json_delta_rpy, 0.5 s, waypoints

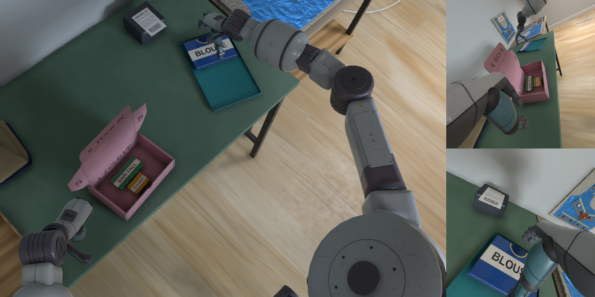R 973 -527 67, -1 0 -100, 94 -34 -1, 119, tips 21 -21 147, 30 138 149, 5 139 150. L 705 271 194, 0 0 -100, -55 83 0, 13, tips 21 -35 153, 23 -82 155, 8 -54 93. Base. Camera 312 320 1509, 20 -35 -91, -71 -70 11

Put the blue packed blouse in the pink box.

{"right": {"position": {"x": -17.5, "y": 8.0, "z": -39.1}, "rotation": {"roll": 0.0, "pitch": 0.0, "yaw": -0.5}, "thumb": {"thumb_x": -0.3, "thumb_y": 0.0, "thumb_z": 0.1}, "index": {"index_x": 0.0, "index_y": -0.3, "index_z": 0.0}}, "left": {"position": {"x": -0.2, "y": 0.1, "z": 0.5}, "thumb": {"thumb_x": -0.2, "thumb_y": 0.1, "thumb_z": 0.0}, "index": {"index_x": -0.2, "index_y": 1.0, "index_z": 0.0}, "middle": {"middle_x": 0.0, "middle_y": -0.1, "middle_z": 0.2}}}
